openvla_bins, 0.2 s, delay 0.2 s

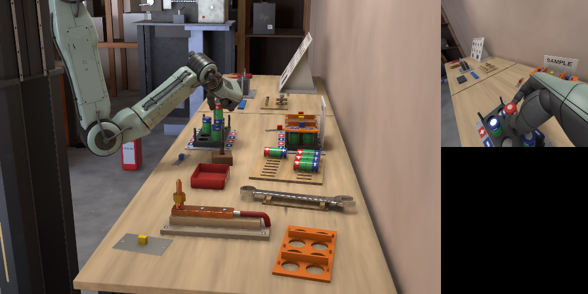R -5 -137 1687, -26 52 81, 92 -11 37, 12, tips 21 35 148, 22 78 150, 9 54 75, -14 52 67. Base. Camera 513, 0 -95 -31

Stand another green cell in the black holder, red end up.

128 139 131 128 128 128 0 128 128 128 128 128 128 128 128 128 128 128 128 128 128 128
